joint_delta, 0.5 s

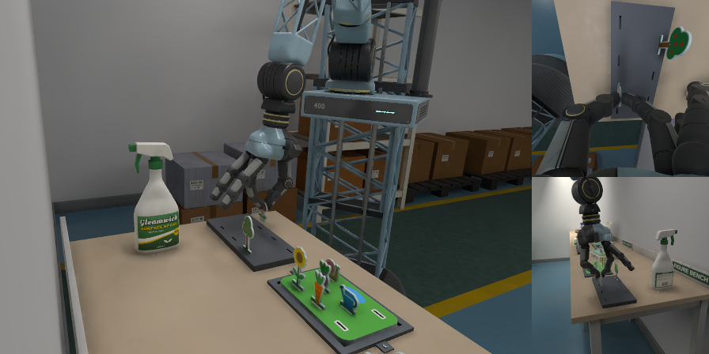R joints -8 38 -11 128 21 10 13, 579 -27 89, 9 -5 -99, 83 -55 10, 0, tips 0 -11 175, 30 113 166, 0 9 177, -30 113 167. Torso joints 486. Camera 1365 374 396, -86 -44 -27, -47 88 5

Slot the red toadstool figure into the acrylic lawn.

R336509422408499606615500t500523488i500487508m500463477r500487508
